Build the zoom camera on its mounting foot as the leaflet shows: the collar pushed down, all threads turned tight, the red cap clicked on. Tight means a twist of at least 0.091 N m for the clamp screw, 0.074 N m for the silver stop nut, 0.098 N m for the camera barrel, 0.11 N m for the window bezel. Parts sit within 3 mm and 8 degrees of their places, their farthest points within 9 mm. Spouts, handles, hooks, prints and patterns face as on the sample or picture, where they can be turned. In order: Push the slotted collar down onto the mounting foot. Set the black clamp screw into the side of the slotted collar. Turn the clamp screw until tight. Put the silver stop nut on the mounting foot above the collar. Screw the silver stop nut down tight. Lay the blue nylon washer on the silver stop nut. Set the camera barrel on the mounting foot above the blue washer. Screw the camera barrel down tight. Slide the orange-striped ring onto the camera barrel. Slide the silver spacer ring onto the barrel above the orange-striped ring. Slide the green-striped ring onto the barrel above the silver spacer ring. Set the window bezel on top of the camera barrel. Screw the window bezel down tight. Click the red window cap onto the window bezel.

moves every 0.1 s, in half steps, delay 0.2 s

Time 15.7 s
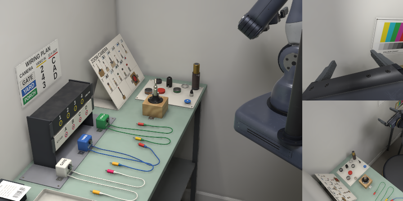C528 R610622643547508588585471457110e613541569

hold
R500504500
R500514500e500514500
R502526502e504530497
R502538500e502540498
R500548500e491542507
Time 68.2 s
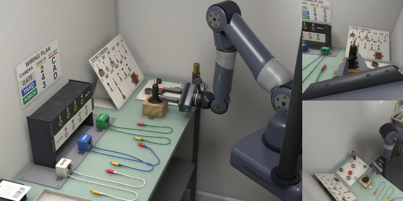C528 R512703638405499533533489594030e565619622

R502498498399500536500
R502498498409500533500
R502498498426500527500
R502498498449498518500
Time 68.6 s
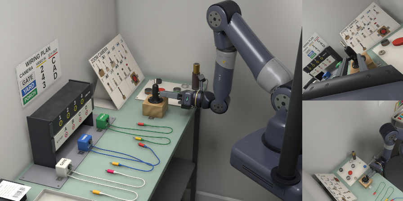C528 R512703638406500533527555579030e565618622

R502498498470498510510
hold
R502498500498500502500
hold
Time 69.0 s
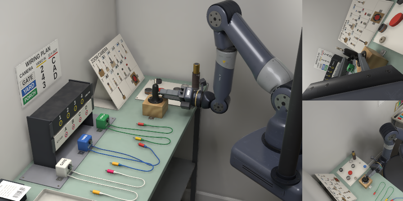C528 R512703638405500532521575562040e565618622

R502498500506500499500
R502498498534500488500
R500498498563500478500
R500498500586500471500
R502498500599500466500
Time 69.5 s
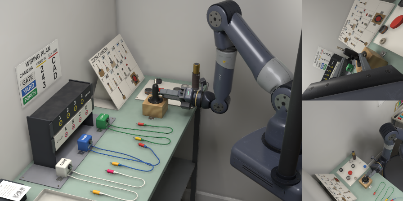C528 R512703638405500532525562574040e565618622

R502500500603500465500
R502500500603500465500
R502498500603500465500
R502498498603500465500
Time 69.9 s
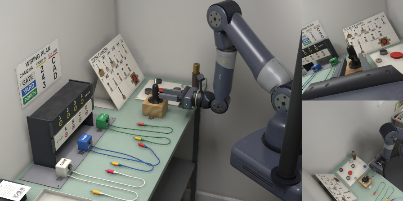C528 R512703638405500532532489594040e565618622

R502498498603500465500
R500498500603500465500
R500498500603500465500
R502500498604500463500
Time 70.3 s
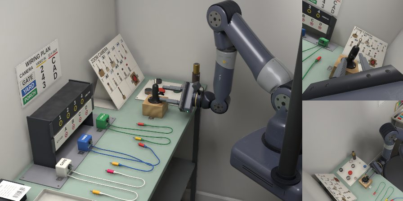C528 R512703638405499532519419555040e565618622

R502500498603502465500
R502498500601500466500
R502498500591500467500
R502498500576500473500
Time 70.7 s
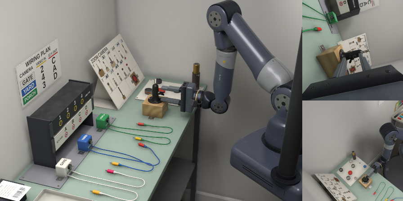C528 R512703638405499532494402481040e565619622

R500498498551500482500
R502498500527500491485
R502498498513500496500
hold
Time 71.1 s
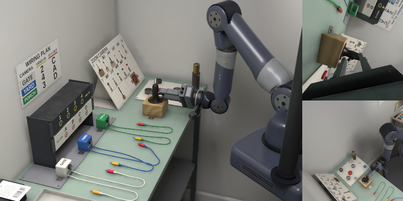C528 R512702638405499532479426436037e565618622

R500498498
hold
R500498498498500502493
R500498498498500502504
hold
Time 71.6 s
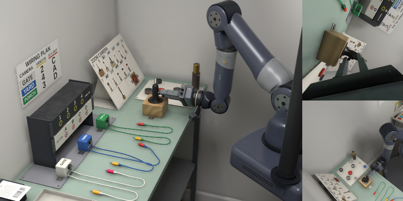C528 R512703638405499532478427435030e565618622

R500498498500500500500
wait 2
R500498498475500509500
R500498498449500518500
R500498498432500524500
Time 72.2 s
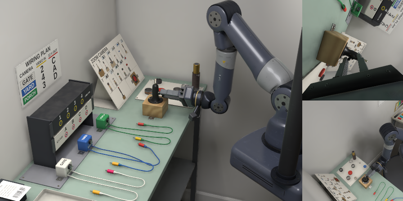C528 R512703638405499532480422440030e565618622

R500498498428500525500
R500498498443500521500
R500498498462500513500
R500498498470498510500
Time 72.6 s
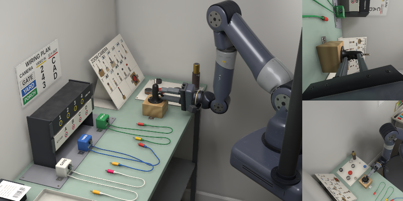C528 R512703638405499533495402483030e565619622

R500498498472498511500
R500498498473500509500
R500498498470500510500
R500498498451500518500
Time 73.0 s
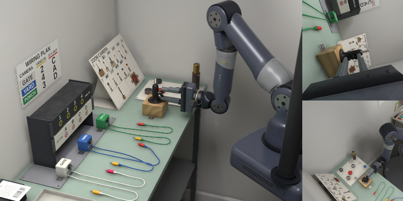C528 R512703638405500533502400504030e565618622

R500498498432500524500
R500496498424498527500
R500496498422498528500
R500496498422500528500
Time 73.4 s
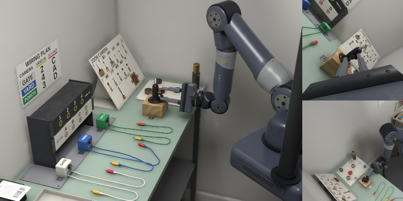C528 R512703638405500532517414548030e565618622

R500496498422500528500
R500496498422498528500
R500496498424498529500
R500496498422500528500
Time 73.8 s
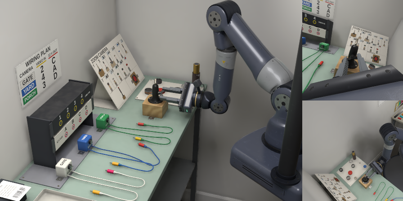C528 R512703638405500532530460587030e565618622

R500496498422500528500
R500496498424498529500
R502496498422498528500
R502496498422500528500
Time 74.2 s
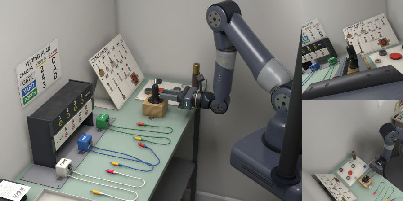C528 R512703638405500532531529591030e565618622

R502496498426500527500
R502500498515500494500
hold
hold
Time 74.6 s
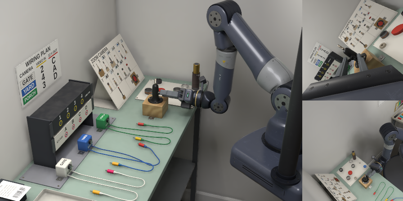C528 R512702638405500533529545584030e565618622

hold
hold
R500500498500500500510
hold
hold
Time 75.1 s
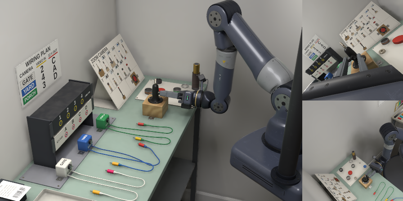C528 R512702638405499533529544585030e565618622

hold
R502500500504500499500
R502498500517500494500
R502498500530500490500
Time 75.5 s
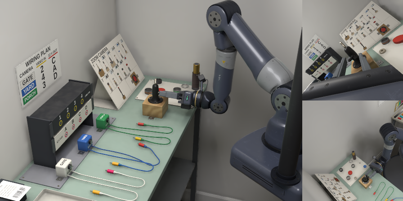C528 R512703638405500533529543585040e565618622

R502498498534500488500
R502500498532500488500
R502500500521500493500
R502498500510500497485
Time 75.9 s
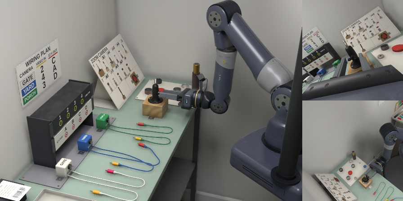C528 R512703638405500533532520593040e565618622

R502498500504500499500
hold
hold
hold
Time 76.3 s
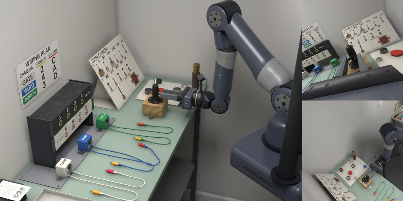C528 R512703638405500533532514594030e565618622

R502498498500500500493
R502498498500500500504
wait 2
R502498500487500506500
R502498500472500511500
R502498500468500512500
R502498498468500510500
R502498498473500509500
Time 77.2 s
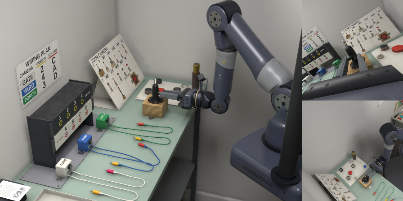C528 R512703638405500532531531590030e565618622

R502498498479500507500
hold
R502500498494500503500
hold
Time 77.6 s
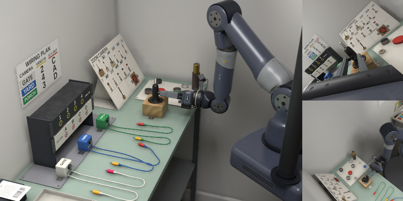C528 R512703638405500533529544585030e565618622

hold
R502500498498500500510
hold
hold
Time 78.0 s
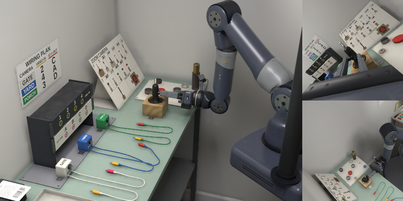C528 R512703638406500533529545584032e565618622

R500498500
hold
hold
hold
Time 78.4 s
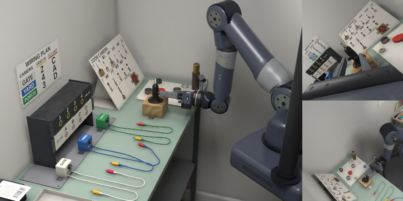C528 R512703638406500533529546584040e565618622

R521498495
R537496491500498498500
R541490497503494490500
R533482510504490480500
R517478522506488472500
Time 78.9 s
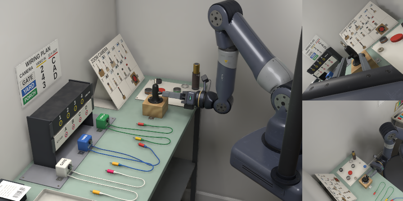C528 R517702637405502532529545585040e570616624

R500476530508486471500
R494478533510484469500
R493482535510484469500
R495486536510484471500
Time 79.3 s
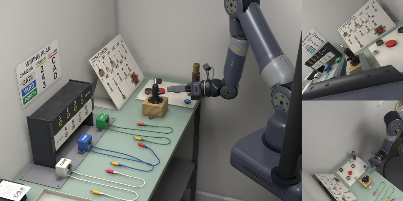C528 R519697643405522521528532590040e583601618

R496492534510482471500
R496500534510482471500
R496504534510482471500
R496510534512482471500
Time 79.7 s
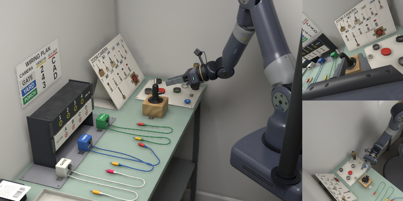C528 R517696649409539512522521595040e589595613

R498516534511480473500
R496524534511480473500
R492530533511480473500
R482544528509480477500
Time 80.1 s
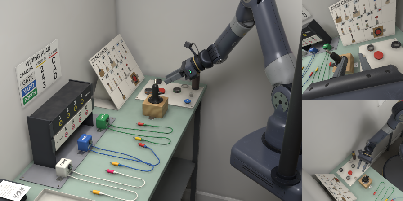C528 R516699657418557503511510599040e589596614

R475554525508484481500
R474550515505490489500
R481534504502496496500
R492516499
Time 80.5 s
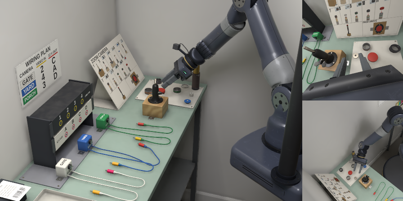C528 R511711663429570497498502600040e582604620

hold
R502498498
hold
hold
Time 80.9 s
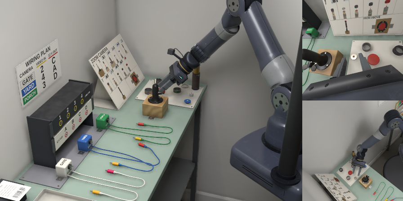C528 R510713664429570497497501600040e581605621

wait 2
R492512499
R484526500
R480534499
R478534499
R482530500
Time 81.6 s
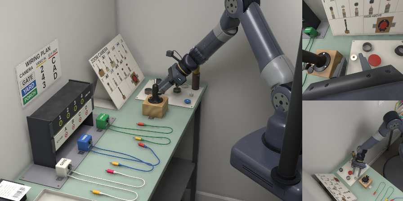C528 R508717664429570497497502600040e578609623

R488522498
R494508499
hold
hold
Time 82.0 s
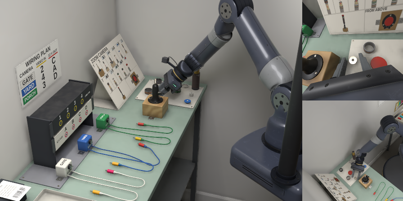C528 R504723663429570497497502600040e575613625

hold
R502498498500500500481
hold
hold
hold
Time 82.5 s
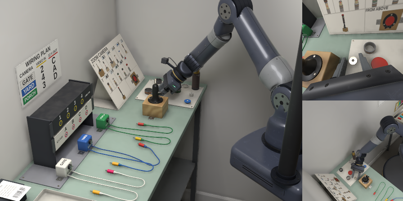C528 R504723663429570497497502600033e575613625

hold
hold
R502498500500500500496
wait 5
R500480498
R501458496500498500500
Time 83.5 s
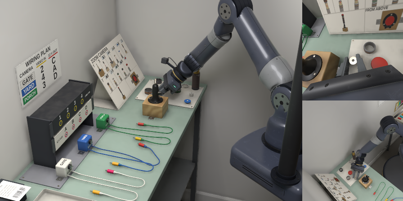C528 R504723664429570497497502600024e575613625

R501432492500492500500
R502414486500486500500
R501404474500474500500
R501402462500462500500
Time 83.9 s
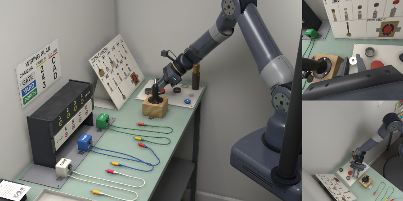C528 R504707661430570491489502599024e578605620

R502406454500452500500
R503412446500446500500
R503428444498442500500
R503446442498438500500
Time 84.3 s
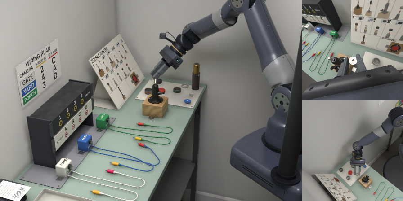C528 R504687651438571467454501589024e582599614

R506466440498434500500
R507484442500438500500
R505508462500460500500
R503522480498480502500
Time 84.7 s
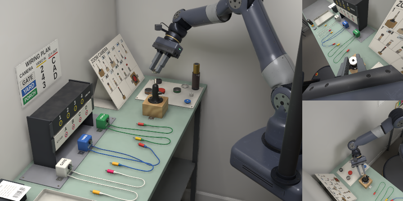C528 R505681640457571444422502563024e578601614

R503518492498492502500
hold
hold
hold
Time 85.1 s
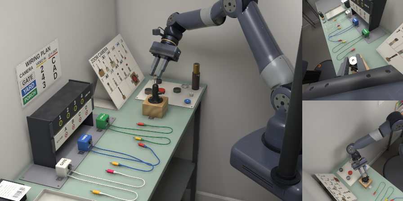C528 R506685638462570440417502555024e576604616

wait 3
R502500498
R502504500
R502506500
R502508500
R502508498
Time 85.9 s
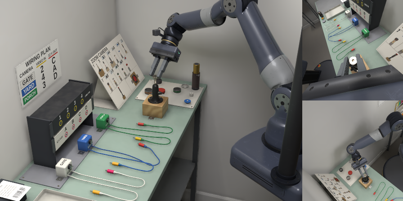C528 R506686638462570440417502555024e576604616

R502506498
R502506498
R502508500
R502508500
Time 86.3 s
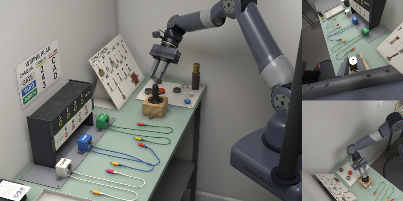C528 R506688638462570440417502556024e575605616

R502506500
R502506498
R502508498
R502506498
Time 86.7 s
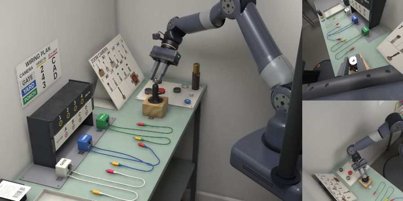C528 R506690638462570440417502555024e575605617

R502502500
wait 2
R502502500500508498500
R500502500500518498500
R500502500500528500500
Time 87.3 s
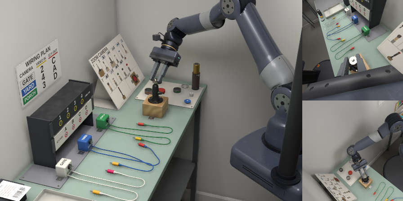C528 R506690638461570440417502556024e575605617

R500502502500534500500
R500502502500536498500
R502502502500536498500
R502502502502536500500
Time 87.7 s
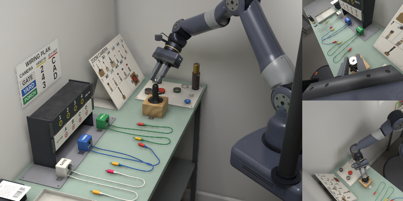C528 R505690638449570450431502573024e579600613

R500502502502536500500
R500502502500536498500
R500502502500534498500
R500502502500536500500
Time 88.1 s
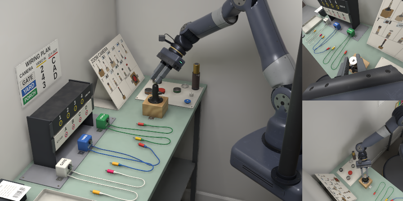C528 R505690638438570466453502588024e583594608

R500502502500536500500
R500502502500536498500
R502502502500534498500
R502502500500528500500
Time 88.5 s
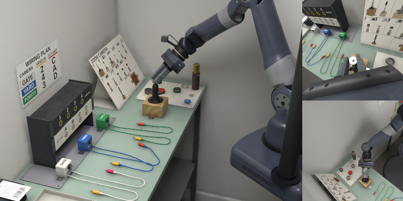C528 R505690639431570484479502598024e586590601

R502502500500522500514
R502502500500512500500
hold
hold
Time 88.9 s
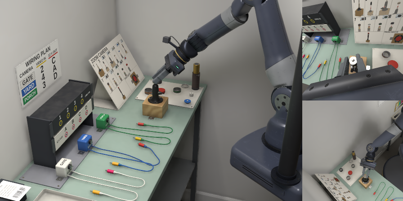C528 R505691639429570498498502600032e587588598

hold
hold
R504500499503496480500
R506500497507490459500
R504498499519474448500
